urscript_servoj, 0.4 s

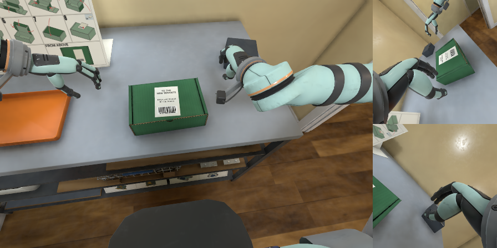R joints 73 72 -65 140 46 -97 119, 511 -175 984, 50 0 -87, 86 4 50, 29, tips 13 18 104, 18 60 105, 3 60 105. L joints 142 78 -145 116 -16 27 99, 472 191 985, 6 -13 -99, -38 91 -14, 40, tips 13 -13 105, 17 -66 105, 4 -66 105. Torso joints 200. Base. Head -8 50. Camera 160 -11 1303, 49 -9 -86, -14 -99 2
servoj([1.2717, 1.2626, -1.1287, 2.4385, 0.8073, -1.7006, 2.0758]) # right
rq_move(162) # right
set_thumb([0.013, 0.018, 0.104]) # right
set_index([0.018, 0.060, 0.105]) # right
set_middle([0.003, 0.060, 0.105]) # right
servoj([2.4732, 1.3681, -2.5315, 2.0248, -0.2859, 0.4758, 1.7273]) # left
rq_move(128) # left
set_thumb([0.013, -0.013, 0.105]) # left
set_index([0.017, -0.066, 0.105]) # left
set_middle([0.004, -0.066, 0.105]) # left
set_torso([0.200])
set_base([0.000, 0.000, 0.0000])
set_head([-0.1389, 0.8646])

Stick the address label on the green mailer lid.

servoj([1.3286, 1.3787, -1.0822, 2.4390, 0.9931, -1.5660, 1.9516]) # right
rq_move(10) # right
set_thumb([0.013, -0.007, 0.104]) # right
set_index([0.018, 0.083, 0.106]) # right
set_middle([0.003, 0.086, 0.105]) # right
servoj([2.5344, 1.4540, -2.5521, 2.0384, -0.4282, 0.5560, 1.8023]) # left
rq_move(4) # left
set_thumb([0.013, 0.007, 0.104]) # left
set_index([0.017, -0.085, 0.105]) # left
set_middle([0.004, -0.086, 0.105]) # left
set_torso([0.199])
